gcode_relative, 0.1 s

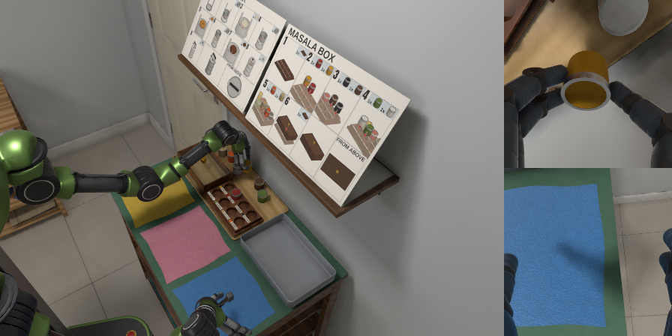R 598 -162 133, 53 21 -82, 37 -93 0, 126, tips 0 -75 146, 12 74 147, -12 74 147. L 769 494 98, 24 -13 -96, 48 88 0, 34, tips 0 25 145, 12 -26 147, -12 -26 147. Base. Camera 554 -700 1343, 14 68 -72, 98 -20 0

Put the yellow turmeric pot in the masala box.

T2 G91 G1 X-11.5 Y-7.7 Z0.5 A0.0 B0.0 C-0.7 S19.4
